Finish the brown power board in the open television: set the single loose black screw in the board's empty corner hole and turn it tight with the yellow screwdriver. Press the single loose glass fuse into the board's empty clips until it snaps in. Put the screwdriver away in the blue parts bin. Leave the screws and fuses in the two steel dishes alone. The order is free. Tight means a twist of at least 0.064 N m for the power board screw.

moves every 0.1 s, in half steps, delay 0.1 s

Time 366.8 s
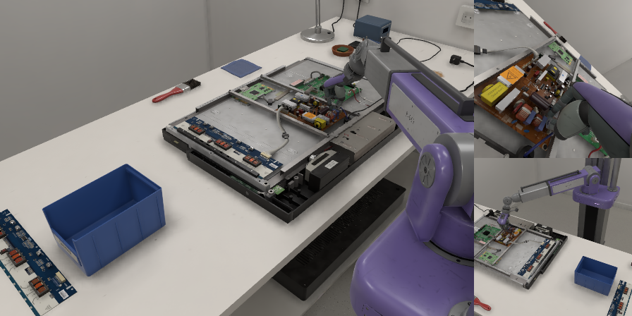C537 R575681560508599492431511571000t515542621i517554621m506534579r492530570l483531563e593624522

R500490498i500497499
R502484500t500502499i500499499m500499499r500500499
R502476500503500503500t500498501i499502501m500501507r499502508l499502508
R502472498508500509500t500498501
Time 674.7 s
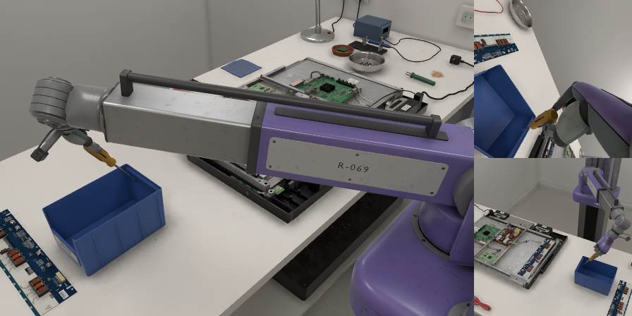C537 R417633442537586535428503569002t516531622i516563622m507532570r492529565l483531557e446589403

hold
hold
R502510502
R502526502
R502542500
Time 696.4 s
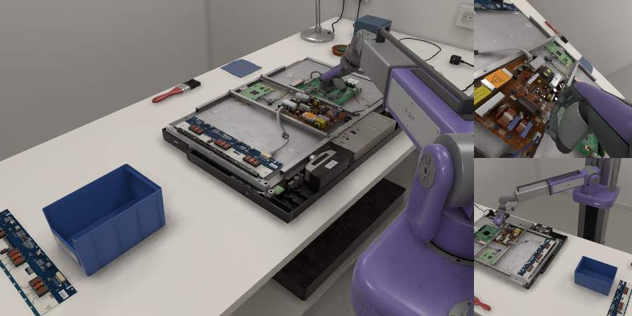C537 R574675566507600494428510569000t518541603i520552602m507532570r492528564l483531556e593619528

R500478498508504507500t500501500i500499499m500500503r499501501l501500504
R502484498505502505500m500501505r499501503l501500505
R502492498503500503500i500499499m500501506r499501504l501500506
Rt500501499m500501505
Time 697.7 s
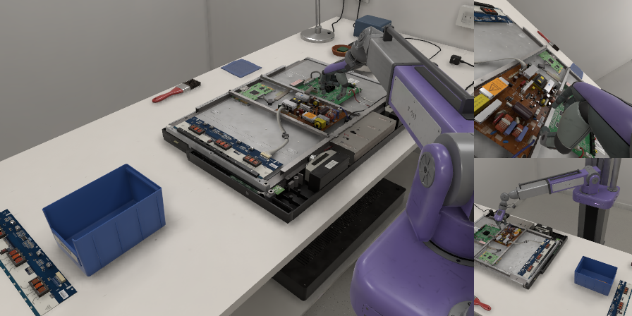C537 R574671566503600498429504570042t516506622i515592621m507534581r492530574l483531564e595618525

Rt500489499r499502503l500502506
Rm500501502
Rt499497499i500501500l500501503
Rt499499500l500500502
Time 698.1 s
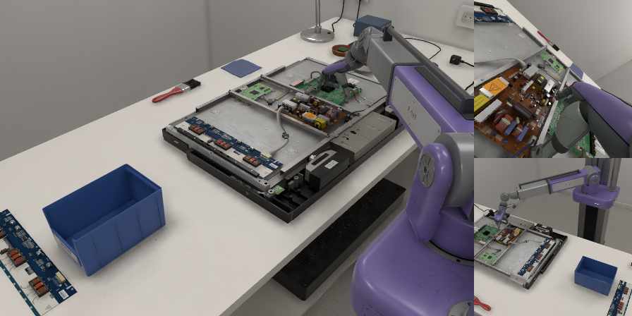C537 R574671566503600498429504570064t516491622i516603618m506536587r491532578l482532569e595618525

Rl500500502
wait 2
Rt500502500i500498501
Rt500506500i500495502
Rt500509500i500493502
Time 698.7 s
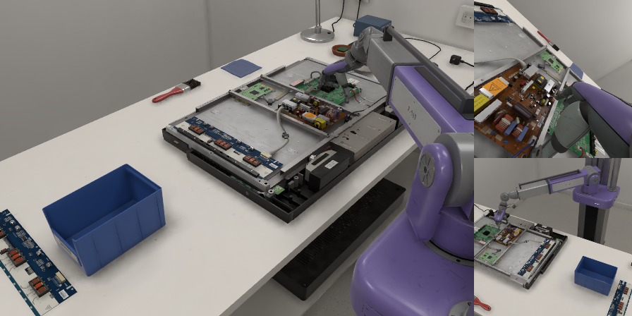C537 R574671566503600498429504570063t515491622i516603619m506536587r491532579l482532570e595618525

Rt500511500i500491502
Rt500511500i500490502
Rt499511500i499493502
Rt499511500
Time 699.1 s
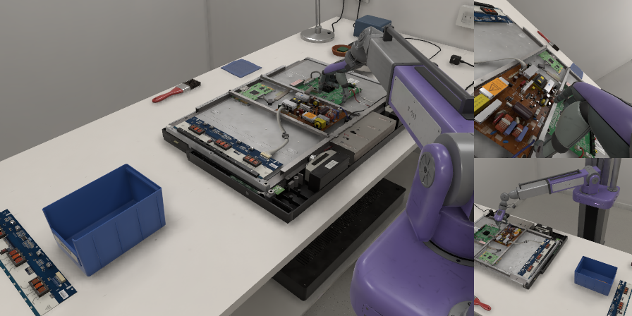C537 R574671566503600498429504570046t515504622i516592621m506536587r491532579l482532570e595618525

Rt500509500i500495501
Rt500507500i500492501
Rt500505500i500489501
Rt500504500i500489500
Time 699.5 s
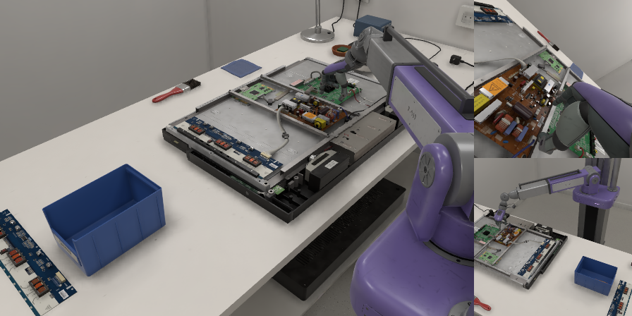C537 R574671566503600498429504570032t515514622i515585623m506536587r491532579l482532570e595618525

Rt500504500i500489500
Rt500504500i500491500
Rt500505500i500491500
Rt500506500i500490500
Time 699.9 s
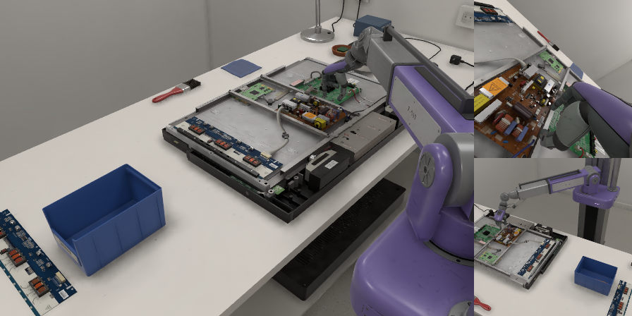C537 R574671566503600498429504570019t515520622i515571623m506536587r491532579l482532570e595618525

Rt500507500i501489499
Rt500508500i500494500
Rt500510499i500495499
Rt500511500i500497500
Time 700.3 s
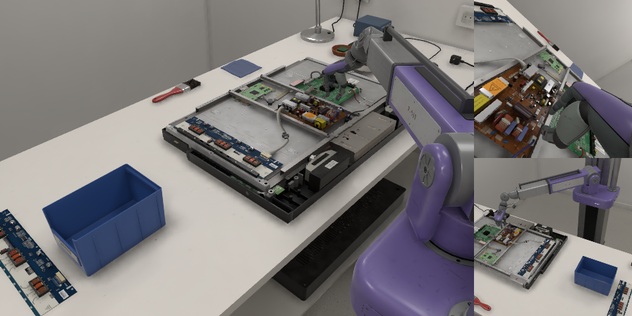C537 R574671566503600498429504570007t515527622i516561622m506536587r491532579l482532570e595618525

Rt501503499i501495499m500500499r500499498l500501500
Rt500499500i500501500m500501500r500499499l500501501
Rt500501500i500499500m500500501
Rt500501500m500500501l500500501
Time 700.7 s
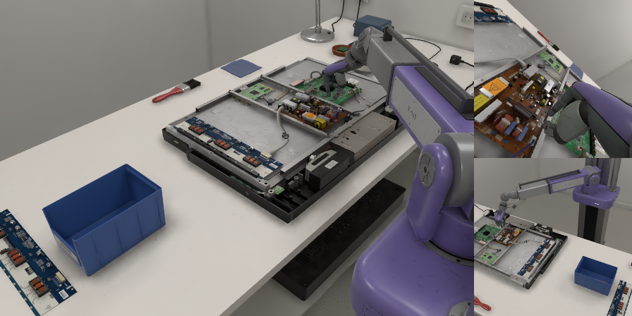C537 R574671566503600498429504570001t515532622i516559622m506537586r491531578l482532570e595618525

Rt500505499i500496499m500499498r500499497l501500499
Rt500501500i500501500m500500499r500500499l500500501
Rt500501500i500499500
Rt500503499i500497499m500499499r500500498l501500499
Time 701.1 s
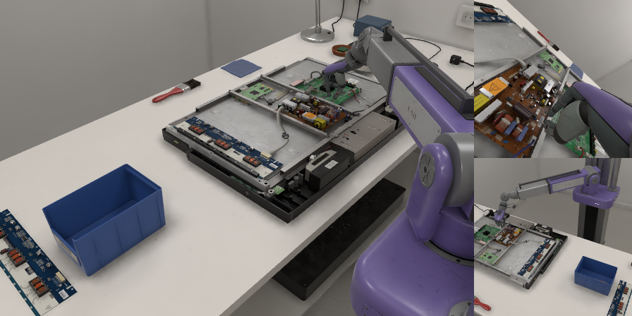C537 R574671566503600498429504570000t515535622i516557621m506536586r491531578l482532570e595618525

Rm500498496r500499496l501499497
Rt500500501i500502500m500500501r501500500l500500501
Rt500500501i500502500r500500501
Rt500502499i500500501m500500499r500500499l501500500
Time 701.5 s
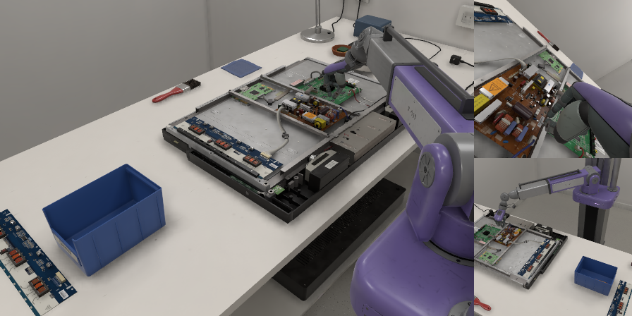C537 R574671566503600498429504570000t515537621i517556621m506535585r492531577l482531569e595618525

Rt500503499m500499496r500499496l501500497
Rm500498496l502499496
Rt499498501i499503501m500501503r500501502l500501502
Rl500501502
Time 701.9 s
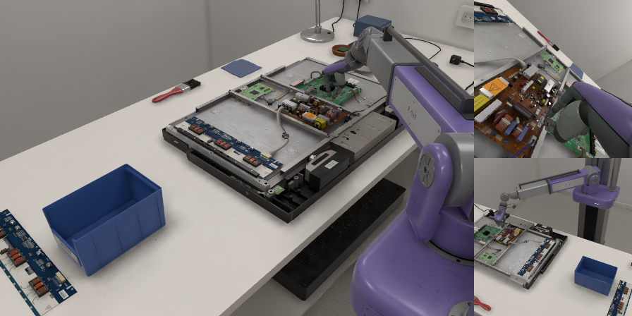C537 R574671566503600498429504570000t515538621i517555621m506535583r492530575l482531567e595618525

Rt500498501m500501503
Rm500501502l500501502
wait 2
R500504498500498500500
R500510500500496502500
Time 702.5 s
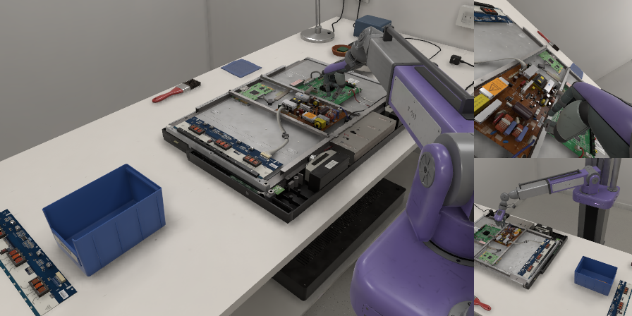C537 R574672566503600498429504570000t515536622i516559622m506536587r492532578l482533570e595618525

R500518500500492502500
R500524500500488500500
R498524500500488500500
R498520500500492500500
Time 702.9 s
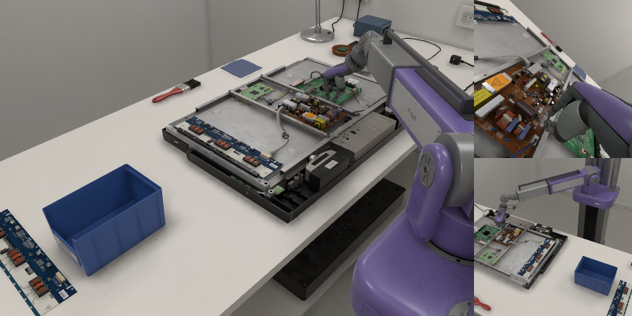C537 R574676566503600498424503565000t515536622i516559622m506536587r492532578l482533570e596622527

R500514498500494500500
R500510498500494500500
hold
R500500500
